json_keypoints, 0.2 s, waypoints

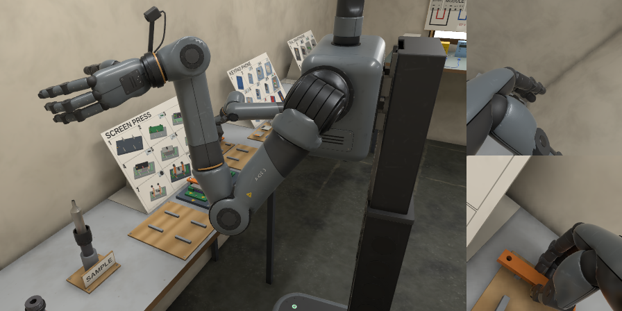R 593 -377 828, 0 0 -100, 99 -16 0, 15, tips 17 30 124, 25 61 125, 6 61 125, -13 40 66. L 484 431 1347, 98 6 -17, 9 -98 16, 96, tips 17 13 122, 29 -106 123, 6 -107 125, -18 -107 121. Base. Camera -34 920 1545, 34 -81 -48, -93 -37 -3
{"right": {"points": [593.1, -377.3, 948.1, 575.4, -374.5, 828.1, 609.7, -380.0, 828.0], "thumb": [16.7, 29.8, 123.6], "index": [24.8, 61.0, 124.8], "middle": [5.6, 61.2, 124.9], "ring": [-13.1, 40.3, 66.3]}, "left": {"points": [365.5, 424.3, 1366.8, 488.7, 374.5, 1356.1, 478.6, 488.5, 1337.5], "thumb": [16.9, 12.6, 122.0], "index": [29.1, -106.0, 123.5], "middle": [5.6, -106.9, 124.6], "ring": [-18.0, -107.0, 121.0]}, "base": [0.0, 0.0, 0.000]}

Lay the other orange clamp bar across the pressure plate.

{"right": {"points": [591.1, -377.8, 949.9, 581.4, -375.6, 829.9, 601.3, -378.5, 829.9], "thumb": [18.7, 50.8, 116.6], "index": [23.8, 51.0, 121.8], "middle": [5.6, 52.2, 120.9], "ring": [-13.1, 40.3, 63.4]}, "left": {"points": [365.4, 424.3, 1366.8, 488.6, 374.5, 1356.2, 478.5, 488.5, 1337.5]}, "base": [0.0, -0.1, 0.000]}
